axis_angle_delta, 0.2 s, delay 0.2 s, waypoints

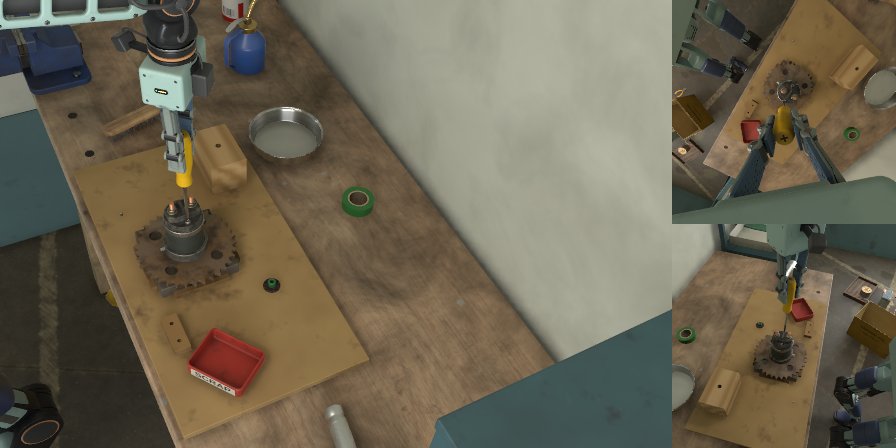R 466 36 290, -1 -1 -100, 64 77 -1, 26. Camera 225 -786 1125, 35 55 -76, 89 -46 8

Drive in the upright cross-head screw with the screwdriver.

position: 0.0 0.0 0.0; gripper: 0.0
